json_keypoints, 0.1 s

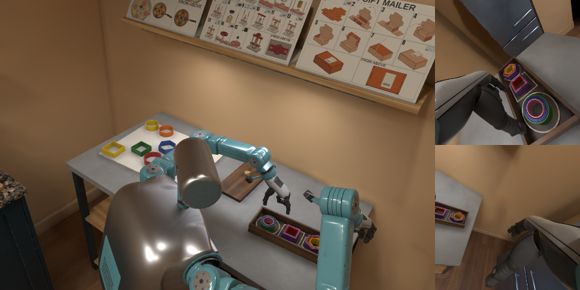R 436 -363 389, 0 0 -100, 100 0 0, 96, tips 15 -12 123, 21 106 124, 4 106 125. L 557 55 101, 1 -1 -100, -56 83 -1, 56, tips 15 2 124, 15 -95 126, 7 -44 73. Base. Camera -190 -759 1110, 40 72 -56, 89 -45 6
{"right": {"points": [436.6, -362.8, 509.2, 378.2, -362.7, 389.4, 494.2, -362.7, 389.0], "thumb": [15.0, -12.0, 123.1], "index": [21.2, 105.6, 124.3], "middle": [4.0, 106.3, 125.3]}, "left": {"points": [555.5, 55.4, 221.4, 535.4, 86.2, 101.1, 577.8, 23.2, 101.8], "thumb": [15.1, 1.8, 124.4], "index": [15.0, -94.6, 125.6], "middle": [6.6, -43.6, 73.2]}, "base": [0.0, 0.0, 0.000]}

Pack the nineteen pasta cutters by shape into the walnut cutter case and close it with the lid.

{"right": {"points": [436.4, -362.7, 509.5, 378.0, -362.7, 389.7, 494.0, -362.7, 389.4]}, "left": {"points": [542.4, 111.7, 221.1, 521.2, 142.7, 101.0, 565.2, 81.2, 101.2], "thumb": [15.2, 1.9, 124.4], "index": [15.0, -94.9, 125.6], "middle": [6.6, -43.7, 73.7]}}
